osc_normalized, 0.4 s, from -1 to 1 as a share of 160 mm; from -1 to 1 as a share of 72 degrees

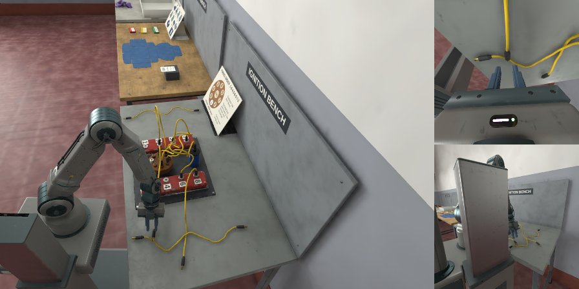R 67 -333 75, -40 0 -92, 1 -100 0, 24. Base. Camera -518 -511 1210, 70 -8 -71, -3 -100 9

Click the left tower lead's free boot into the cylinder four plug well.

[-0.005, -0.016, -0.231, -0.001, -0.001, -0.014, 0.56, 0.000, 0.000, 0.000]
